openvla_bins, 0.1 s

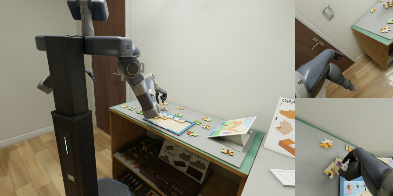R 108 31 1279, 0 95 32, 90 -14 42, 12, tips 15 28 124, 16 66 126, 6 43 73, -10 41 63, -22 40 58. L -530 -150 1391, -1 94 34, -76 22 -61, 96, tips 15 12 123, 21 -106 124, 4 -106 125, -13 -107 122, -28 -104 102. Base. Camera 518, 4 -95 -32

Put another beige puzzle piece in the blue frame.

135 122 147 129 114 123 32 128 128 128 128 128 128 128 128 128 128 128 128 128 128 128 128 128 128 128 128 128 255 128 128 128 128 128 128 128 128 128 128 128 128 128 128 128 128 128 128
